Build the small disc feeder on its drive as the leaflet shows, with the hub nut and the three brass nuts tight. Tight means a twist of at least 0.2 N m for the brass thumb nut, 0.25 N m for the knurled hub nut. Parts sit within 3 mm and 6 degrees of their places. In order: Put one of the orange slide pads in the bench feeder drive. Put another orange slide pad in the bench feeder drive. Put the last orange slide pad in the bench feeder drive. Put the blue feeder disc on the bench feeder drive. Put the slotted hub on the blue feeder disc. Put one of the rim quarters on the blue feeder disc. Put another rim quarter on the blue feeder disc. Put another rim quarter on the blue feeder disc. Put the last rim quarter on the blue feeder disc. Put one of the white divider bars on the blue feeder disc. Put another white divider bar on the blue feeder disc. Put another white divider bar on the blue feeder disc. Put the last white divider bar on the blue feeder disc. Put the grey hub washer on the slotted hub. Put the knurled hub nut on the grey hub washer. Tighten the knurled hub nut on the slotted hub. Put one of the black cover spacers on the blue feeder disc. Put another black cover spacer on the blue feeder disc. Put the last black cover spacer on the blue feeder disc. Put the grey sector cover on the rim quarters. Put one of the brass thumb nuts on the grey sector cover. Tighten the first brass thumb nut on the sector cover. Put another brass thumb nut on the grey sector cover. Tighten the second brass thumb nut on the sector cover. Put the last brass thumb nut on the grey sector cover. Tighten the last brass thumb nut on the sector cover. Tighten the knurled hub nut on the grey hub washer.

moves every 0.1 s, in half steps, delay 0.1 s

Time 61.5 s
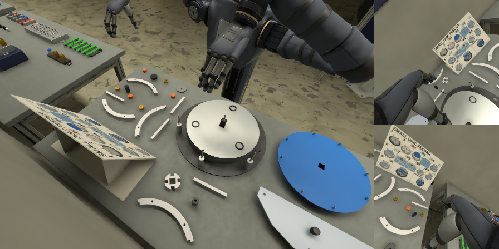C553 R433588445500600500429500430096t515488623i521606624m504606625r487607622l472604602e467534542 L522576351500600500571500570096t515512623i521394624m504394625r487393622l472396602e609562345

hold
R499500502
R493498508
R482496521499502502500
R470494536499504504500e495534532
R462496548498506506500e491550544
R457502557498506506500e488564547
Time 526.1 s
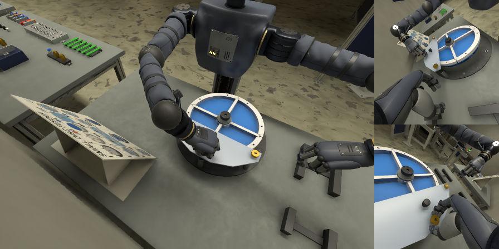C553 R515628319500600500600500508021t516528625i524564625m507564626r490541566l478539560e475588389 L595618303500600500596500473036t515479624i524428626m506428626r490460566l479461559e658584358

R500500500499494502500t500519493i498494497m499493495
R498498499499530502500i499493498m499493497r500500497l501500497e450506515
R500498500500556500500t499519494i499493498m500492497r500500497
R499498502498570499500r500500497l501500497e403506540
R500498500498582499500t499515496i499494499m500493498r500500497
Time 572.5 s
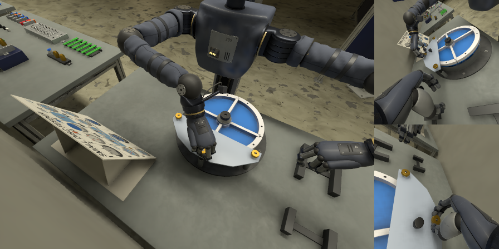C553 R517629320500600500528500404016t510532623i523560624m507566625r490543556l478542551e451578401 L595618303500600500596500473036t515479624i524428626m506428626r490460566l479461559e657585358

R497498497500540500500t509528488
R494498498499540502500t510529488 L498500499
R492498497499536502500
hold
R492498499500508500500t512529488i499493498m498481492
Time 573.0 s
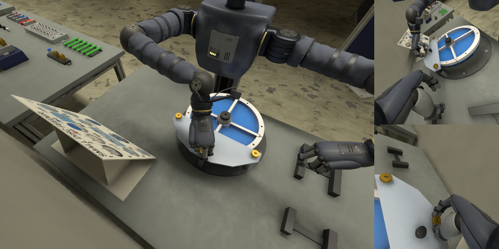C553 R517629320500600500503500400016t509532623i523560624m507567625r490543556l478542551e455575399 L595618303500600500596500473036t515479624i524428626m506428626r490460566l479461559e657585358

hold
Rt513528488
Rt508519494i498494498m500488495
R494498498t501505499i499498499m500497499
Rt499499500i500501500m500501500
R494500500502504501500t499498500i500502500m500503500
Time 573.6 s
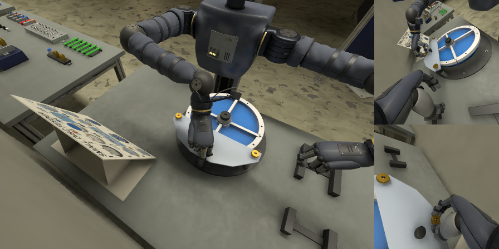C553 R516628320500600500501500400020t510530624i525562625m506567626r490543556l478542551e455575399 L595618303500600500596500473036t515479624i524428626m506428626r490460566l479461559e657585358

Rt500498500i500503500m500504500
Rt500494500i500505500m500506500r500500501l500500501
Rt503492500i500509500r500498504l500499504
Rt504494501i499509501m500502500r500499503l500499503
Ri499504501r500498506l501498505
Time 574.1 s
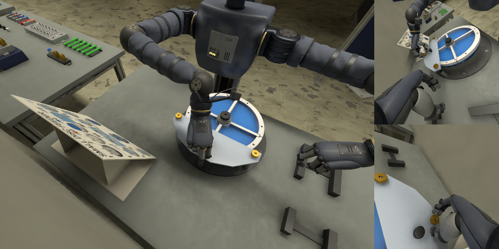C553 R516629320500600500500500400035t512522624i525572625m506573626r490541559l478541554e455575399 L595618303500600500596500473036t515479624i524428626m506428626r490460566l479461559e657585358

Rt502499500l500500503
Rt502500500r500500504l500500503
Rt502508500i500494500m500494500r500500504l501499503
Rt501512500i500487500m500488500
Rt500512500i500487500m500487500
